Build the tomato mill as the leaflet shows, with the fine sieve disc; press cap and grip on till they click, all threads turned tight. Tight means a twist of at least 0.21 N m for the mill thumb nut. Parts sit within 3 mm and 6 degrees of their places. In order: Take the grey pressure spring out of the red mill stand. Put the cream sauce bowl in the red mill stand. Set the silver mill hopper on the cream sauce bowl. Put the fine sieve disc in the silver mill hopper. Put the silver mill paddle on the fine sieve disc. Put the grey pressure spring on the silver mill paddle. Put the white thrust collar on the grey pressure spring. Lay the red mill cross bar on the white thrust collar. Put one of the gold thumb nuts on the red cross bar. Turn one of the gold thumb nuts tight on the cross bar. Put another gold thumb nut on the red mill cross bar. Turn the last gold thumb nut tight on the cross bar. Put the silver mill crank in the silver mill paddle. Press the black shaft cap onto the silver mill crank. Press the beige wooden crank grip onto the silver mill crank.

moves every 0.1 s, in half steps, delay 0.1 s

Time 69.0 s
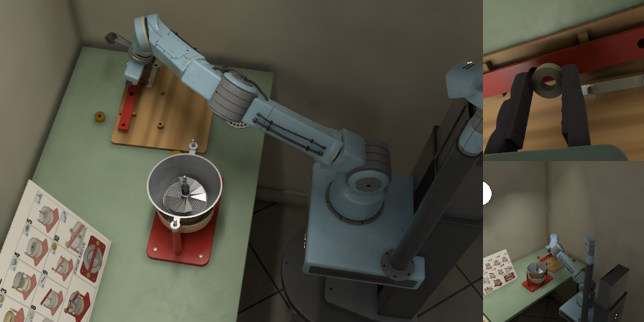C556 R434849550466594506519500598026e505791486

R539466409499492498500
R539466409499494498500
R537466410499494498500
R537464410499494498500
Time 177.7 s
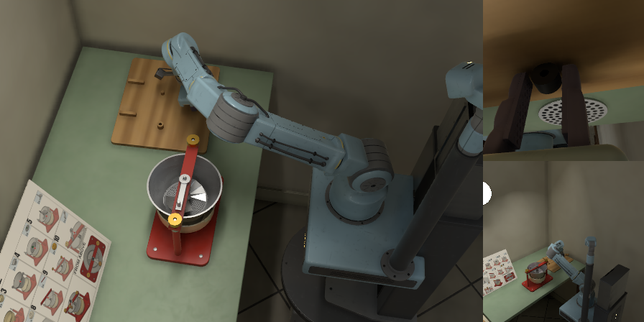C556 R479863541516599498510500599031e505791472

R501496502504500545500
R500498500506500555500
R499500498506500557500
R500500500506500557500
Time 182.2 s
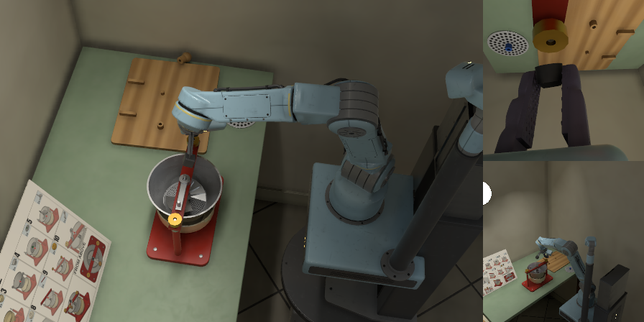C556 R479812474487592538403497474020e563747447

R486496411533438520500
R486494411531440520500
R488496421526446518500
R492498437520456514500
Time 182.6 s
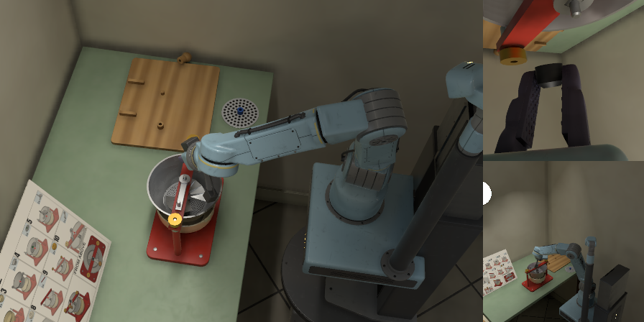C556 R476811455455577546426497433020e575746441

R495508457514470510500
R497522474508484505500
R498520490503494503500
hold
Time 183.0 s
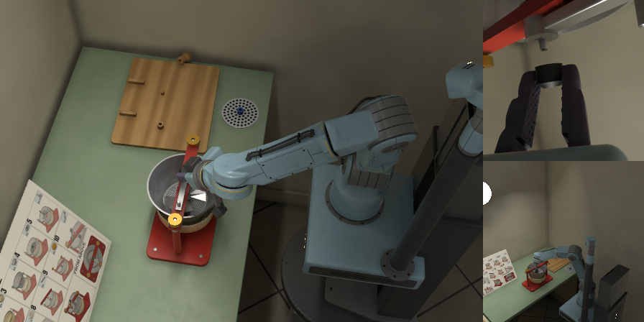C556 R475814447442569543441500420020e579746438

R500500500500500500500
R498500501
hold
R501504502
R501510504499500498500
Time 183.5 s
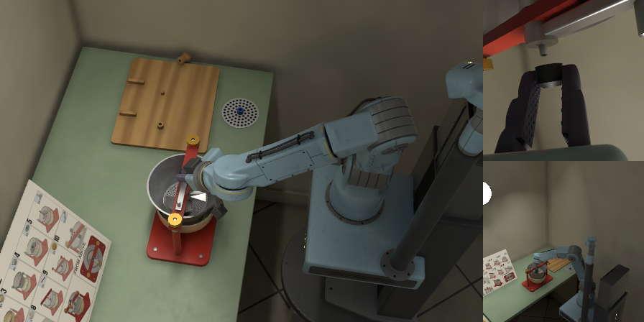C556 R475814447441569543441500419020e579747437

R501512504
R501512502
R500512500
R500512500
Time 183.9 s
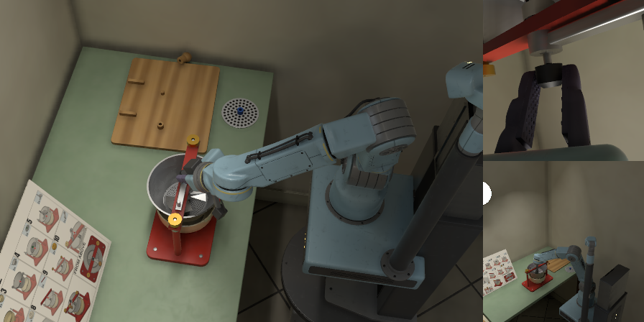C556 R475816447442569543441500419020e579747436

R500508500
hold
hold
R500506500
R498512501
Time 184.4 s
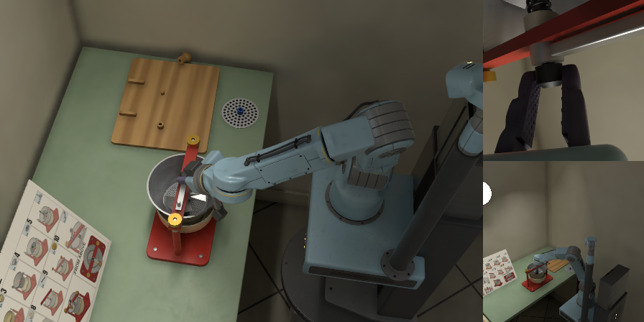C556 R475818447442569543441500419020e578748435

R497516503
R497518503
R497520503
R495524504
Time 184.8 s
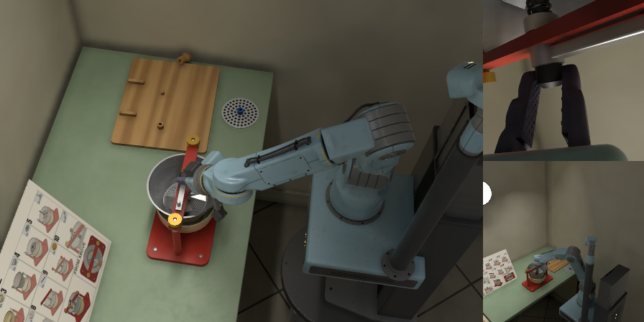C556 R475818447441569543441500419020e578748434

hold
hold
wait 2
R497520503
R496518501
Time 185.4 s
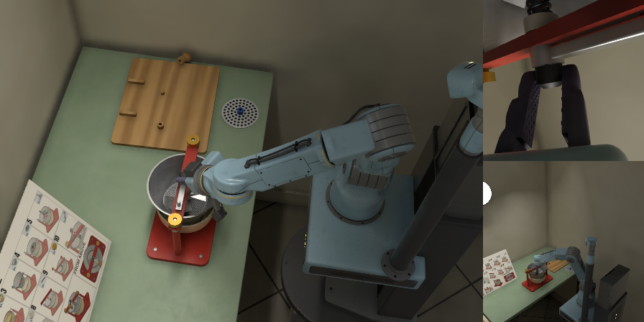C556 R475818448441568543441500419020e578748433

R498514501
R498512501
hold
hold
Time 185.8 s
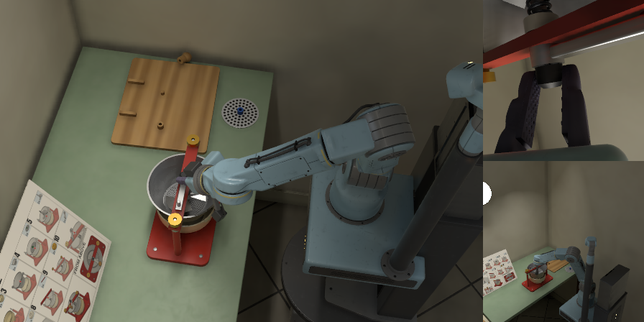C556 R475818448441568543441500419020e578748434

R500504500
R502498499
R502496499
R502494499
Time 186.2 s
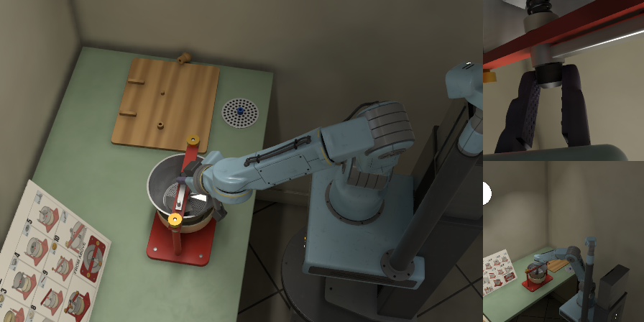C556 R475818448442569543441500419020e578748435

hold
hold
R499498498
R499500498500500500515
hold
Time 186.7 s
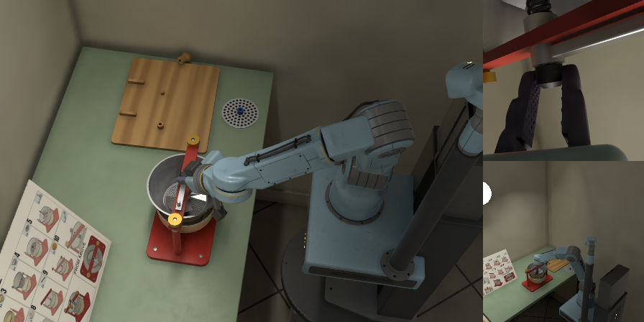C556 R475818447442569543441500419020e578748435

hold
hold
R500500500
R499482498
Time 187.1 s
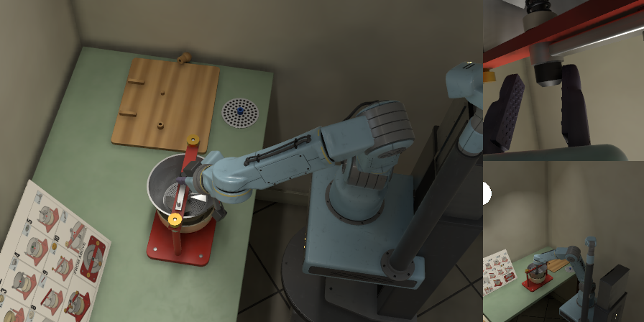C556 R475818447442569542441500419036e578748435

R498462501499498498500
R497450527499492492500
R497450555498484484504
R498470582500480477500
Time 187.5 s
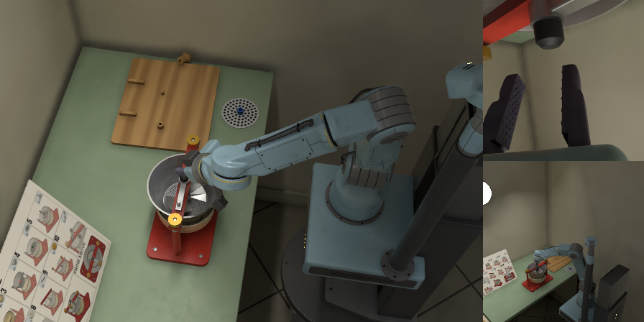C556 R475810451443572540444502417036e579745442

R499492594503478473506
R498502603505476473500
R500504604505476473500
R501504600507476472500
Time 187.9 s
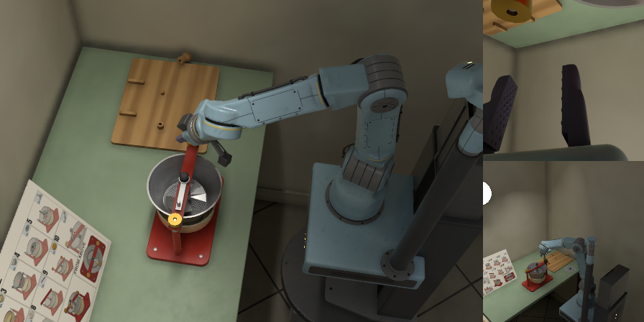C556 R474807472452582532461513409042e577741458

R499502601507476472504
R498502603505476473500
R499502601505476475500
R500502603507476472500
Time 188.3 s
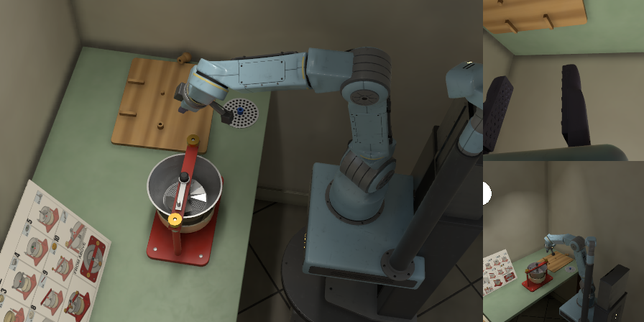C556 R474808494465589528482522404046e571742463

R500500603505476473504
R500502603505476473500
R502502604505476473500e436522522
R500504603507476472500
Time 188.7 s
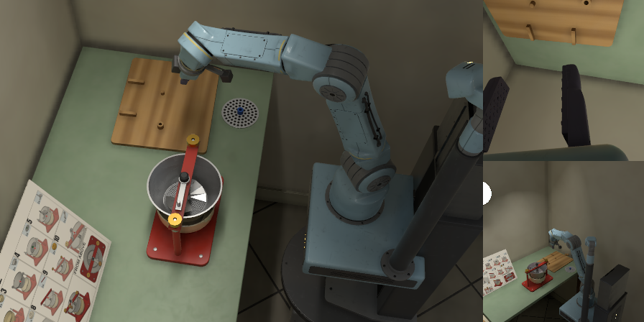C556 R474808516479594526504527404050e559745467

R500510603507476474504
R500524598510476475500
R501538596512476476500
R499558588514476480500
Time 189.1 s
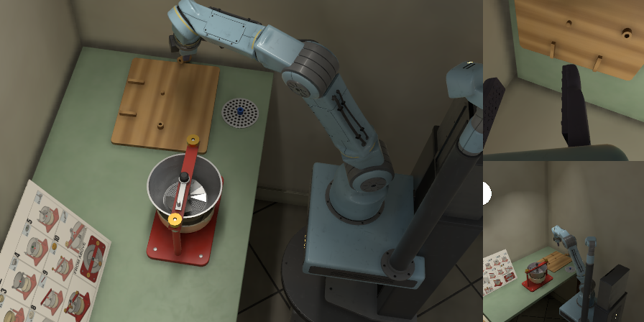C556 R474812538493595529527530409054e544751475

R499570579517478483500
R499576571518478485500
R497580567519478487500
R498580569519480487500
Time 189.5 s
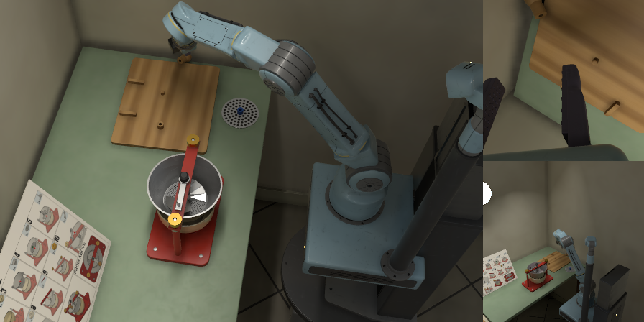C556 R473827556499592540547536419054e533759482

R497582567519480487500e449546519
R499580566519480487500
R498574558517482487500
R498562539510488492500
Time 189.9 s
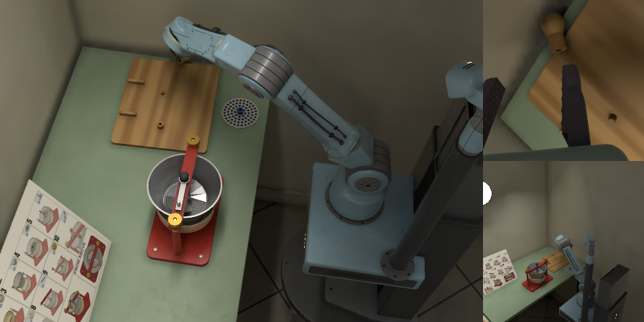C556 R473845571502585552562540432054e522768487

R498548518506494498500
R500524504
hold
R499500498500498500500
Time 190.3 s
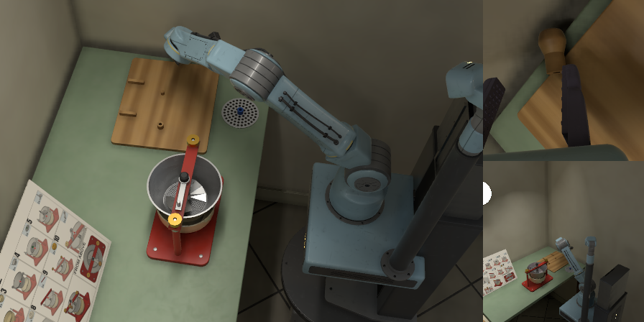C556 R473853575502583555565541436054e517774490

hold
hold
R498502501500500494496
R494506502501500487489
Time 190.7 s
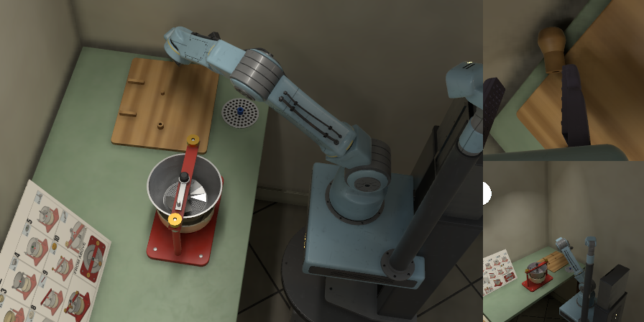C556 R473853575502583555566540437054e518774490

R490514502501498478500
R487516500498496473493
R488516502500496472500
R490516502500498472496
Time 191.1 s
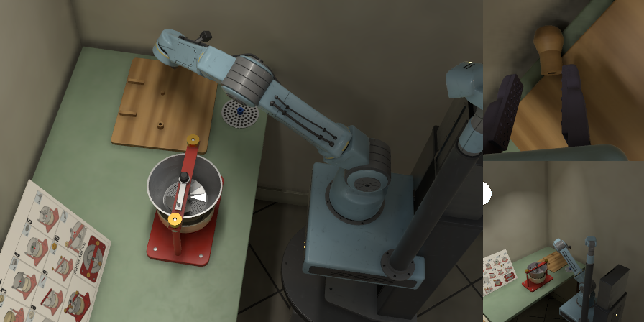C556 R470856575515582555574528438036e513780491

R494518507499498481500
R499520513500498489500
R503520514
R502518512499500498494
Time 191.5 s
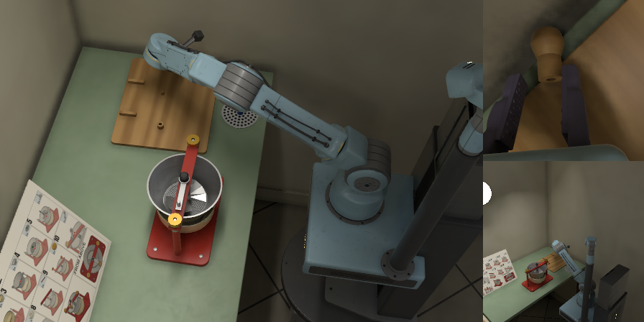C556 R469860577525579556577518439033e508788492

R502508510
R500502504
hold
R500500500500500500473
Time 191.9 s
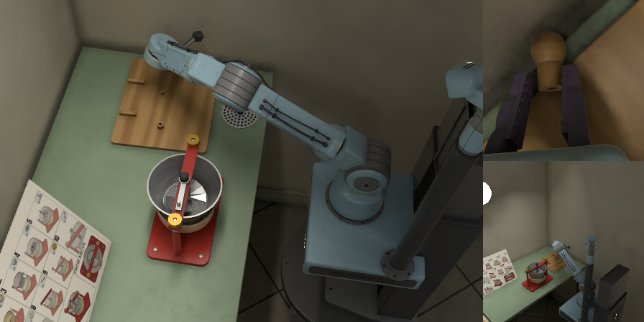C556 R470862578525579555577518439027e507790494

hold
hold
hold
R500498500
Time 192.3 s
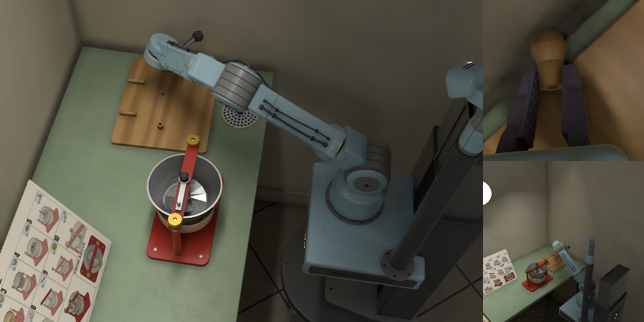C556 R470862579525579555577518439020e507790494

R497488497
R495476493
R496466484
R499464479
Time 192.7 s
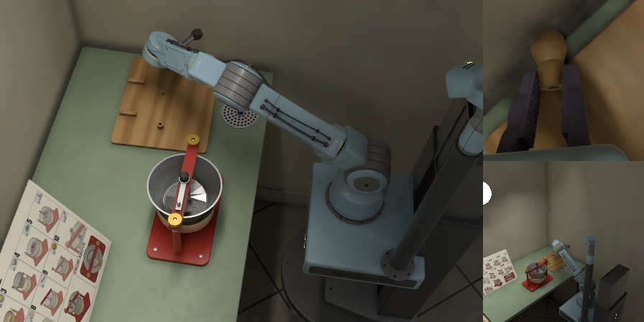C556 R469858577525579555577518439019e508789494

R499468479
R498476484
R498486490
hold
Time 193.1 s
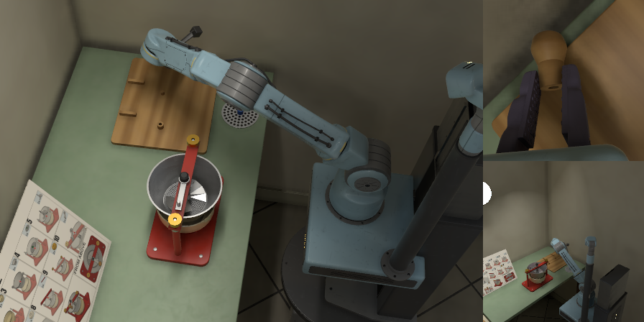C556 R469852573525579555577518439019e510785490

hold
R499502503502492499500
R498504507506482498500
R497504510508470499500
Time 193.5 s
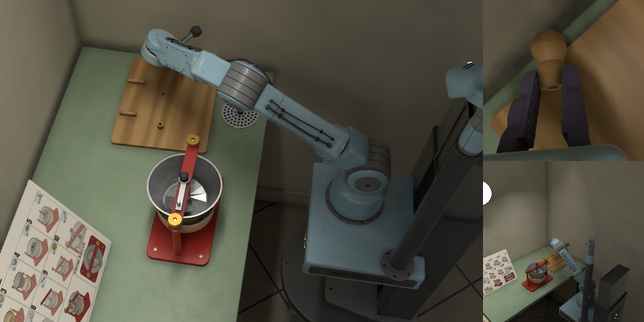C556 R469852574523579557580518443019e510784490

R496506512510458498500e512480481
R495506508512450498500
R495506504515444499500
R497502497517442500500
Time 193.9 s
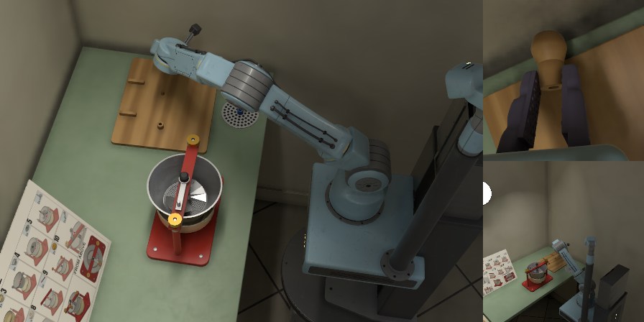C556 R468854576504573568594520473019e512780486

R497504486517442500500
R500506477517444500500
R502504471518448502500
R506504464518452502500e480524435
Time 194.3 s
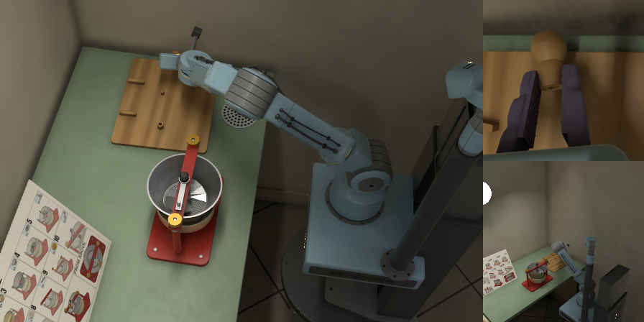C556 R468854573473563573596521518019e515776478

R509506456518452502500e485522444
R512504453520450503500e494512460
R517506442522450502500e504498475
R522506434525450504500e510488492
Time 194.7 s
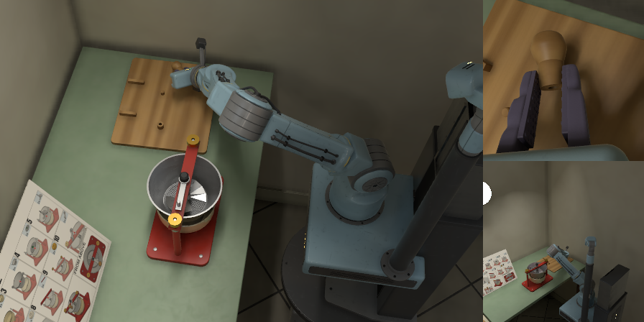C556 R470855563446552566583517554019e512780466

R527508424525450504500e506492493
R528510421525452504500e501500491
R526512431520460501500e496508495
R520514446515470501500e492510501
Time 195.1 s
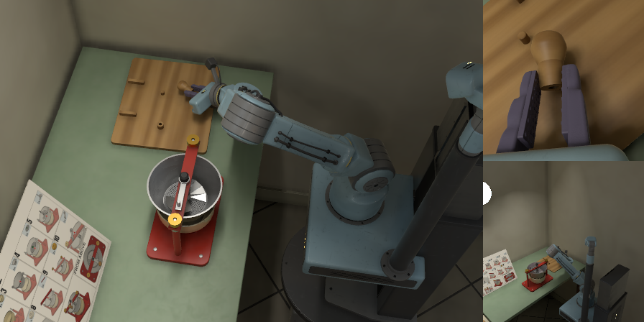C556 R477857547424540552558505581019e513779463

R510518471509484501500
R503524490
R499518498500498500500
hold
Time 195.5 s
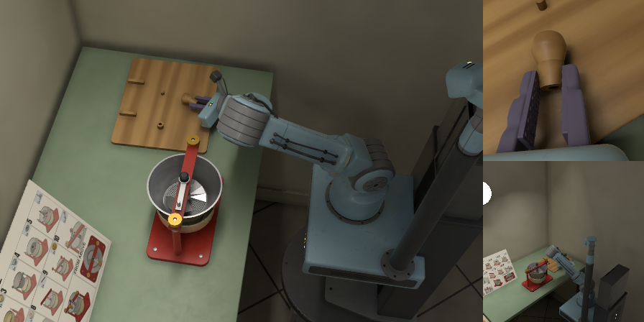C556 R479861541419537546549500587019e511782463

hold
hold
R498500501500500500510
R498500501500500500509
hold
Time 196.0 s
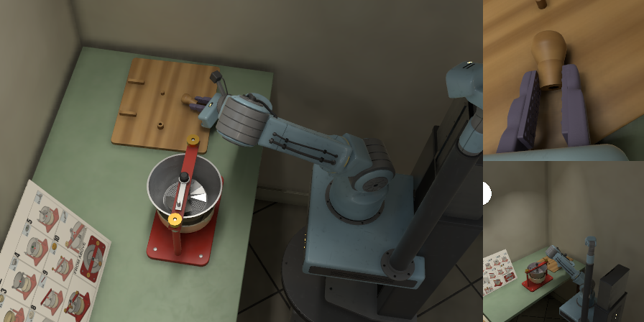C556 R479861541419537546549501587020e510783464

hold
R501500502500500500508
R504500505
R504498505497500497500
